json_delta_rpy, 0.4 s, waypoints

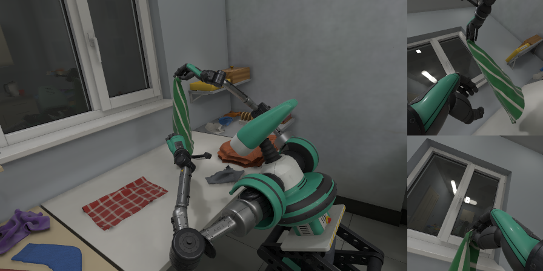R 690 -32 1291, 85 31 -42, 48 -15 86, 0, tips 15 49 121, 23 59 126, 4 50 124, -13 49 121, -28 51 109. L 580 135 1004, 72 -48 -50, -41 29 -87, 38, tips 15 -21 124, 21 -73 125, 4 -74 125, -13 -74 121, -28 -76 109. Base. Camera -211 880 1442, 60 -72 -35, -78 -62 -9

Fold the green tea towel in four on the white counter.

{"right": {"position": {"x": -1.9, "y": -4.0, "z": 6.1}, "rotation": {"roll": 14.4, "pitch": 3.4, "yaw": -1.8}, "thumb": {"thumb_x": 3.1, "thumb_y": 18.9, "thumb_z": -10.0}, "index": {"index_x": -3.1, "index_y": -19.4, "index_z": -8.0}, "middle": {"middle_x": 0.4, "middle_y": -3.9, "middle_z": -2.0}, "ring": {"ring_x": 0.0, "ring_y": -0.1, "ring_z": 0.0}, "little": {"little_x": 0.1, "little_y": 0.0, "little_z": 0.0}}, "left": {"position": {"x": -0.1, "y": 0.0, "z": 0.0}, "thumb": {"thumb_x": 0.0, "thumb_y": 0.1, "thumb_z": 0.0}, "index": {"index_x": 0.0, "index_y": 0.7, "index_z": 0.0}, "middle": {"middle_x": 0.0, "middle_y": 0.2, "middle_z": -0.1}, "ring": {"ring_x": 0.0, "ring_y": -0.7, "ring_z": 0.0}, "little": {"little_x": 0.0, "little_y": 0.1, "little_z": 0.0}}, "base": {"forward": 0.0, "left": 0.1, "turn_left": 0.0}}
